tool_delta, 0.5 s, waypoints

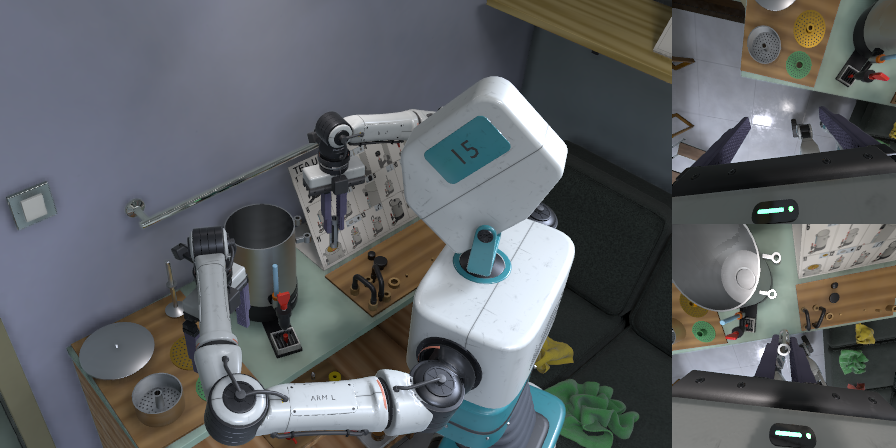R 11 1084 1257, 1 100 -1, 93 -1 37, 20. L -205 1093 912, 0 100 0, 51 0 86, 128. Base. Camera 1384, 1 65 76, 100 -1 0

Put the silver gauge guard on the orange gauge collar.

R499357496501501500490 L500500500500500500500 B500500500
